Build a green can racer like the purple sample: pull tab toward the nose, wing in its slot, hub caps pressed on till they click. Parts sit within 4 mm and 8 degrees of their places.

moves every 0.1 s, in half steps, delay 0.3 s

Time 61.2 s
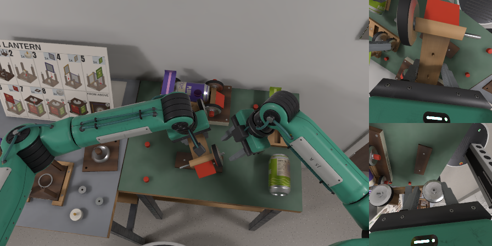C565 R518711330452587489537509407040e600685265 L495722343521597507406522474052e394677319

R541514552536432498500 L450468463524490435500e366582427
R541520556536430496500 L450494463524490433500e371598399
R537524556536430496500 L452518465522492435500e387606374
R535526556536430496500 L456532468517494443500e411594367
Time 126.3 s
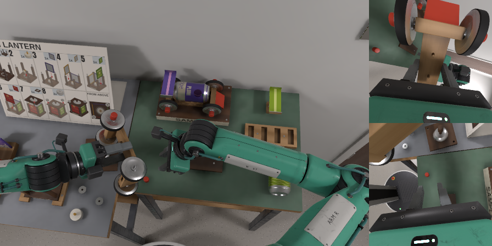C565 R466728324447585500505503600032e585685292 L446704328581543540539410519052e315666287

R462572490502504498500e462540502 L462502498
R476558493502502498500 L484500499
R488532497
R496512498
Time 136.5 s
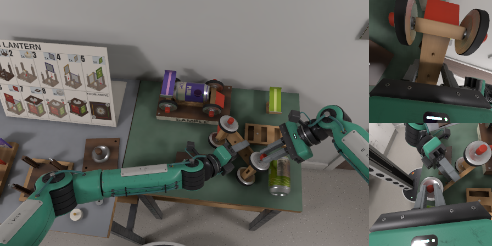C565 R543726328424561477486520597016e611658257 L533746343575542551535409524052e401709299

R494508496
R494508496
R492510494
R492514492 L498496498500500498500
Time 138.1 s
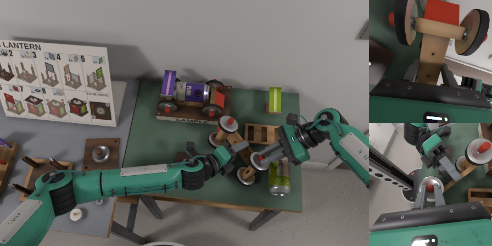C565 R542729327423560477486519597016e611659257 L533746343574543551535410524052e401709299

hold
R500496498
R502490500
R506482502500498498500
R512472505502496498500
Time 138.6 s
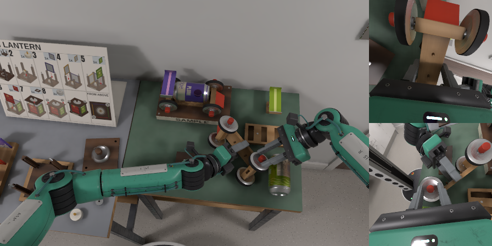C565 R542729327423560477486519597032e611659257 L533746343574543551536410524052e401709299

R518466505506494496500
R526474501519484491500
R534488496531470484540
R539502490539456478540
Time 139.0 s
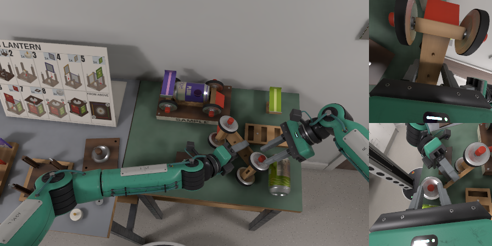C565 R544725328425561476484518597032e611658257 L533746343574543551536410524052e401709299

R537510488543448476540 L498496500
R539516486541442474519 L498486498
R539518484538436472500 L498472498498500498500
R537520484533434474500 L496456498490494495500
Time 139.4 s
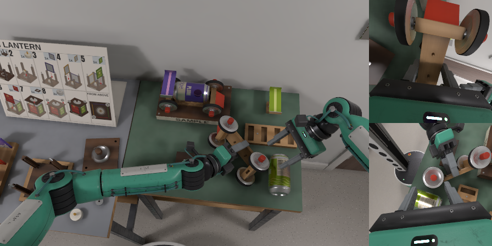C565 R552723327439576476460498592075e612654255 L533746343574543551536410524052e401709299

R535520486529434474500 L494444498480488493500
R535522486524436473500 L492438496464480490500
R533524486518436473500 L490438495449472485500
R527524487513446479500 L488442495441466483500
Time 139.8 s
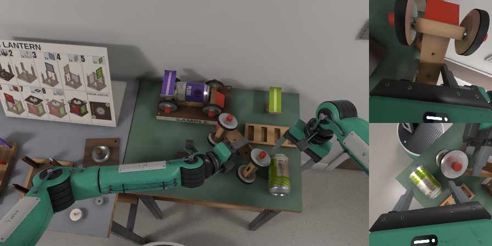C565 R561728325467592477421486560084e612651254 L532740343573544551533411530052e400707301

R521522489509462484500 L486448495441462483500
R513516491505478490500 L486452495441458483500
R504508494 L484456495441454483500
R500502498500500498500 L482458497443452485500
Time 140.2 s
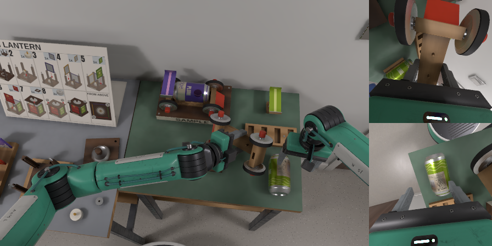C565 R568734323493598482402496518084e612651253 L530727343568556548512428568052e401705302

R498498498 L482458495445452487500e541506482
L480460495447450487500e541504484
L474466495449448487500
L468472494451446489500e526494497
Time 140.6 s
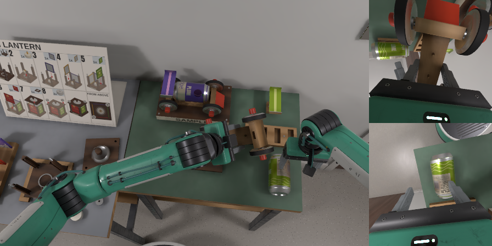C565 R569736322497598482401499512084e612651253 L527718342559568542476465591052e407709297

L464478492452444491500e514486507
L460492494454444493500e503486510
L460506494456444494500e502496504
L460518494458440496500e498498502
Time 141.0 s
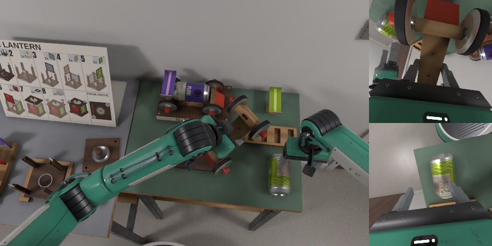C565 R569736322497598482401499512084e612651253 L522712341552578536443500582052e414710295

L464528492460438498500e496498504
L468532492462436498500e493494510
L468536492464434498500e491492512
L472536494466436500500e491488514
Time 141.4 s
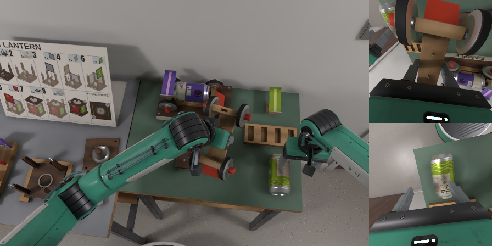C565 R569736322497598482401499512084e612651253 L513714340539588528412527538052e414709295

L474538493468434502500e493484516
L476536493470434504500e495482516
L476536493472432504500e495482516
L476538493476430507500e497484514
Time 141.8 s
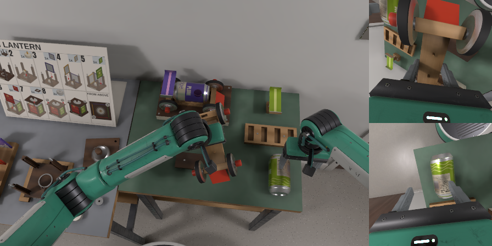C565 R569736322497598482401499512084e612651253 L507723339527594520406531482052e412708297

L478540493477428509500e501486512
L480538493479430509500e505484512
L480536495481432509500e514496499
L480540495485434511500e521510485
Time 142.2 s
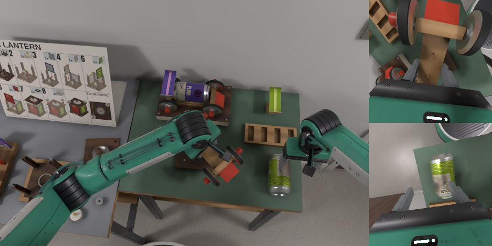C565 R569736322497598482401499512084e612651253 L503731338516598512425520437052e410705300

L482546493487440511500
L486548493494460508500
L488546495498478506500
L490532497498490502500
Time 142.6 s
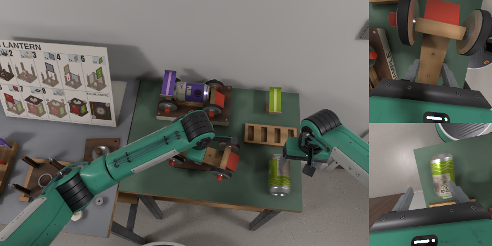C565 R569736322497598482401499512084e612651253 L498742337502600502473503404052e412705300

L494514498
hold
L498498498
hold
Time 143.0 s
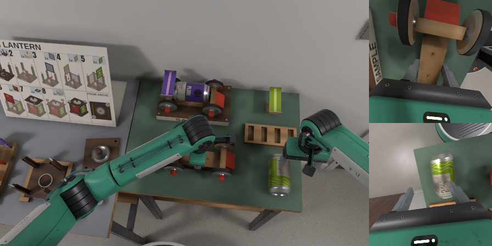C565 R569736322497598482401499512084e612651253 L496751336499600499488499401052e414709296

hold
hold
L498498498
L498500500500500502500
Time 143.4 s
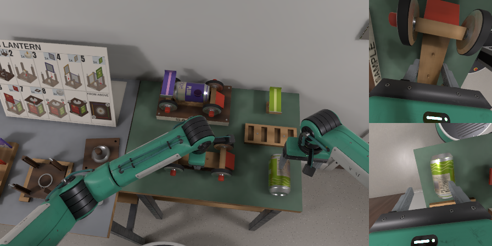C565 R569736322497598482401499512084e612651253 L496752336499600499488499401052e414709296

L500504502
L500506502
L498506500
L498506500502500502500
L498506500
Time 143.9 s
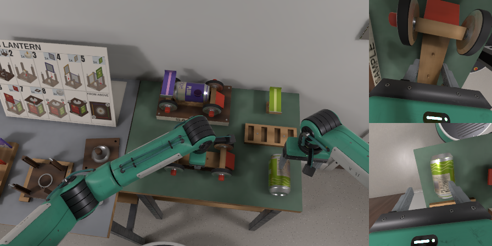C565 R569736322497598482401499512084e612651253 L496753337498600499488499401052e415709296

L498506498500500500500
L498506498
L498506498
L498506498
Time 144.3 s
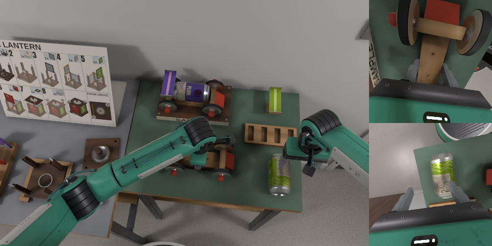C565 R569736322497598482401499512084e612651253 L496755337497600500488499401052e415709295

L498506498
L498506498
L498496498
hold
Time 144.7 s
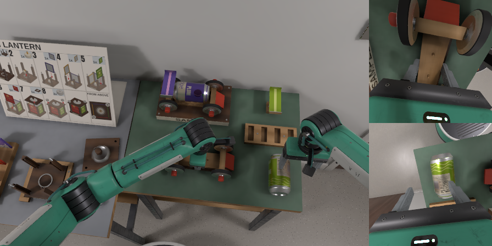C565 R569736322497598482401499512084e612651253 L496757337498600500488499401052e415710295

hold
hold
hold
hold
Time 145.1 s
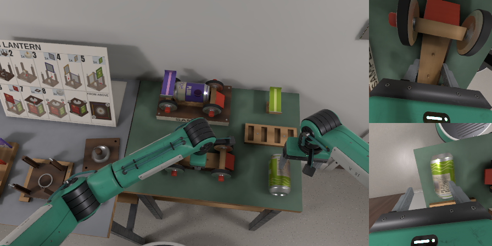C565 R569736322497598482401499512084e612651253 L496757337497600499488499401052e415710295

Le502492508
Le493474526
L498496498e486458541
L498496498e483448547
Le487446547
L498496498e492442544
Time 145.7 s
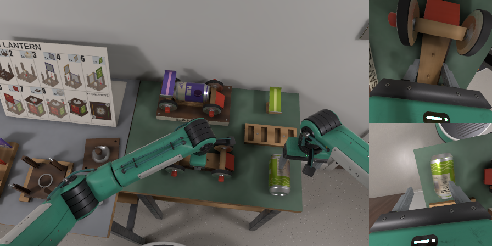C565 R569736322497598482401499512084e612651253 L496757337497600500488499401052e414708297

Le496440540
Le500452528
hold
hold
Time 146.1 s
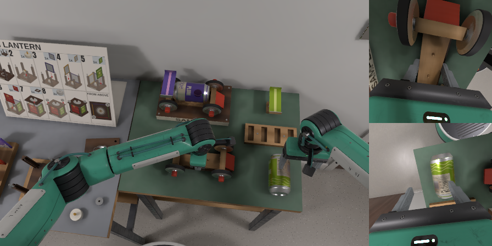C565 R569736322497598482401499512084e612651253 L496757337497600500488499401052e410696307

L498496496
hold
hold
hold
